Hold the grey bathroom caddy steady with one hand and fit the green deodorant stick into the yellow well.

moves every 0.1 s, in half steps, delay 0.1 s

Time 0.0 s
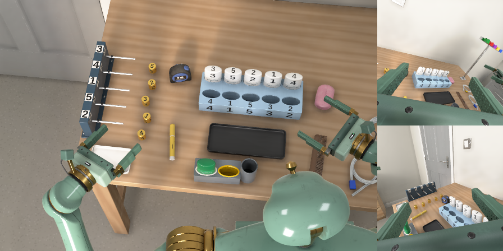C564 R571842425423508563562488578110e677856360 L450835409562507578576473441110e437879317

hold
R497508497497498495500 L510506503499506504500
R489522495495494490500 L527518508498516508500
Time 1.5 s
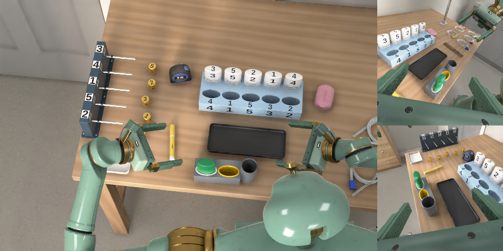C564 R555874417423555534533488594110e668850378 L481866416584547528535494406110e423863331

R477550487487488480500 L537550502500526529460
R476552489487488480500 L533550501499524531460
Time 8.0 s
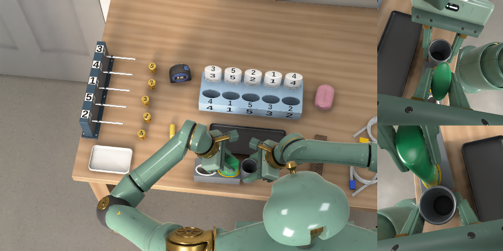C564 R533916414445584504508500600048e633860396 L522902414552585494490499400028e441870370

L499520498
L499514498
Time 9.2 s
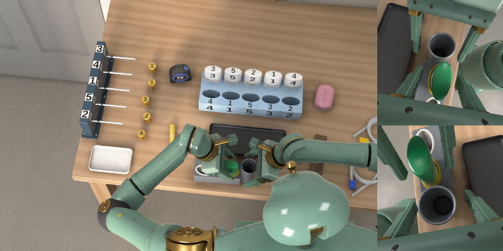C564 R533916414445584504508501600085e633861396 L522907414551586494490499400061e441872369

R505490497 L481464501
R515474498 L470440502e480474503
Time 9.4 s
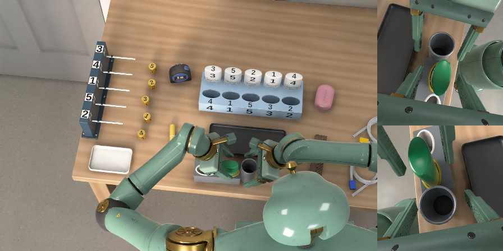C564 R533915414445584504508500600085e633860396 L520905414551586494491499400061e440871369

R528456498 L460418503e474462503
R538432496 L453406503e471452506
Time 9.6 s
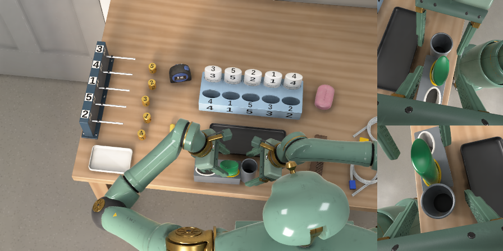C564 R535912414445584504508500600085e635859396 L516898415551586494491499400061e438868369

R545414496 L453406503
R543418496 L462422504
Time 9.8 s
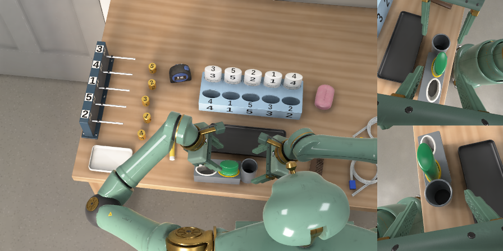C564 R539904414445583504508500600085e639855396 L511888415551586495491499400061e435863369

R535434495 L472442502
R520462497 L485468500
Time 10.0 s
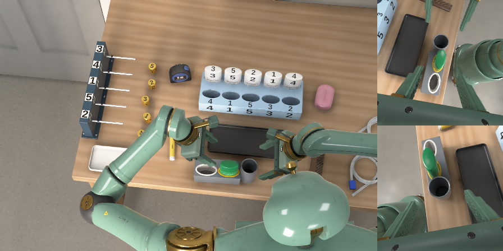C564 R544896413445584504508500600085e644849397 L508880416552586495491499400061e432858370

hold
hold
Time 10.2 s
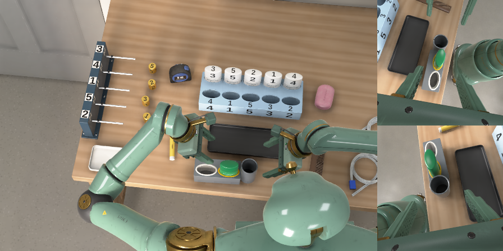C564 R545893413445584504508500600085e647846396 L506877416552586495491499400061e431856370

hold
hold
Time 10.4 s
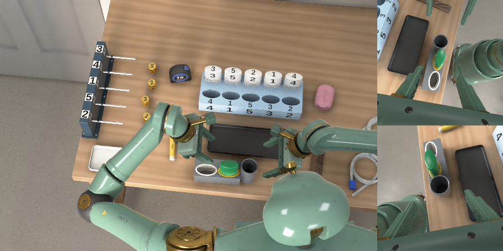C564 R545893413445584504508501600085e647846396 L506877416552586494491499400061e431856370

hold
hold
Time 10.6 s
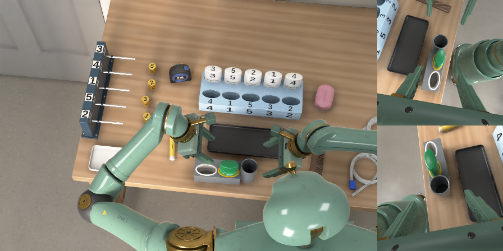C564 R545893413445584504508501600085e647846396 L506877416552586494491499400061e431856370

hold
hold
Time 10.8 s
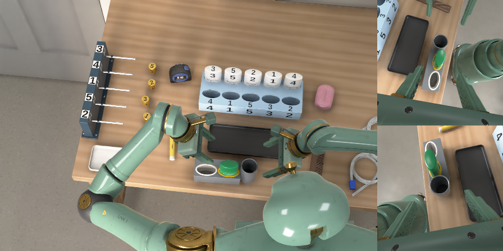C564 R545893413445584504508501600085e647846396 L506877416552586494491499400061e431856370

hold
hold
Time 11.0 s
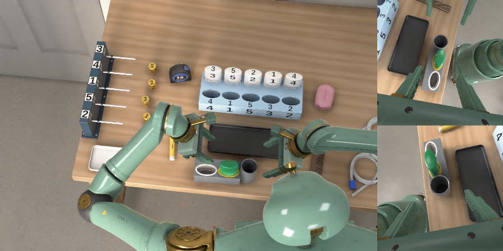C564 R545893413445584504508501600085e647846396 L506877416552586494491499400061e431856370

done
